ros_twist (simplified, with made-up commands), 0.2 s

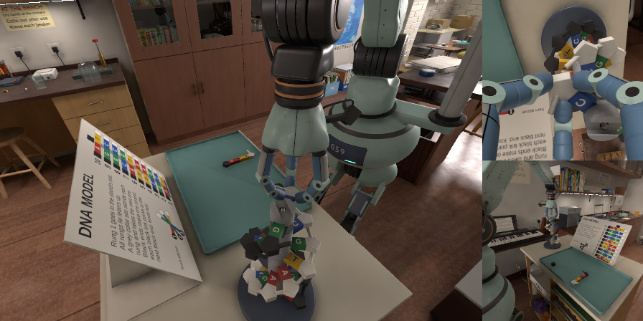R 523 128 252, 4 4 -100, 80 60 5, 19, tips 0 -17 146, 16 9 146, -14 8 146. Base. Camera 754 290 520, -51 -62 -60, -75 66 -5

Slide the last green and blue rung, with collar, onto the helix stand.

twist: {linear: {x: 0.000, y: 0.000, z: -0.020}, angular: {x: 0.00, y: 0.00, z: 0.00}}
gripper: {position: 0.004}
thumb: {thumb_x: 0.000, thumb_y: 0.000, thumb_z: 0.000}
index: {index_x: 0.000, index_y: 0.000, index_z: 0.000}
middle: {middle_x: -0.003, middle_y: 0.005, middle_z: 0.004}
cmd_vel: {linear: {x: 0.000, y: 0.000}, angular: {z: 0.00}}
